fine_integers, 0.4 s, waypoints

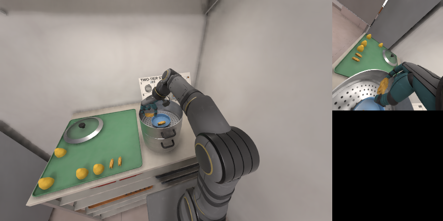R 442 105 243, 0 0 -100, 41 91 0, 30, tips 13 9 104, 13 67 106, 6 37 56. Base. Camera 21 136 618, 73 -21 -65, -27 -96 0
44206,10459,24251,6616,30693,13,2989,1288,911,10444,1318,6654,10563,558,3666,5607,0,0,0

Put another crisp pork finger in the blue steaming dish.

47000,5215,20037,797,31399,25,1487,1344,1428,10440,1353,6140,10531,557,3667,5598,0,-6,0
